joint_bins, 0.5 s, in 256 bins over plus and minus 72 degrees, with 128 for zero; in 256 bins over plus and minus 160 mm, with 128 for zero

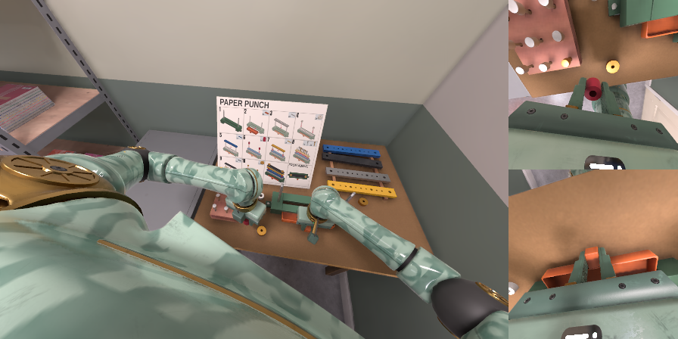R joints 50 9 -85 76 78 -94 74, 388 -11 14, 0 0 -100, -39 92 0, 20. L joints 35 47 -70 131 84 -115 113, 265 177 109, 1 -1 -100, 0 -100 1, 27. Torso joints 485. Base. Camera 91 40 654, 53 33 -78, 53 -85 0

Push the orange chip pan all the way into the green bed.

129 125 129 121 128 129 124 27 128 128 128 128 128 128 128 43 128 128 128 128
